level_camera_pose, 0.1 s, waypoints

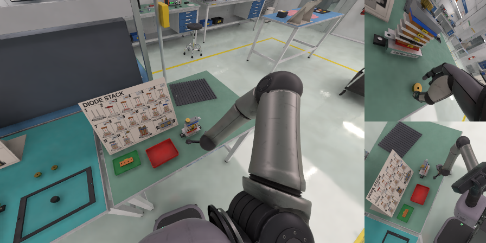R 126 643 353, 0 100 0, 35 0 94, 21, tips 13 16 104, 13 63 105, 5 36 62, -9 34 55. Base. Head -18 52. Camera 672, 0 79 61, 100 0 0
R532661338500600500535500594021t500500500i500500500m500500500r500500500 B500500500 E500500

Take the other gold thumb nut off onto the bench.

R527638343501600500579500562021t500499500i500499500 E500499
